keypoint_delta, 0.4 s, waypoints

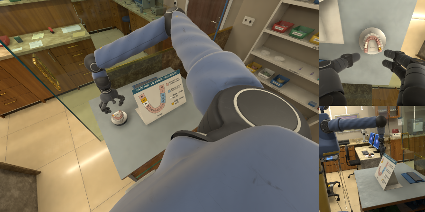R -321 693 523, -4 100 4, -82 -1 -57, 60, tips 0 -42 168, 15 41 169, -15 41 169. Base. Head -45 52. Camera 1726, 0 79 61, 100 0 0

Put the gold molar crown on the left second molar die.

done
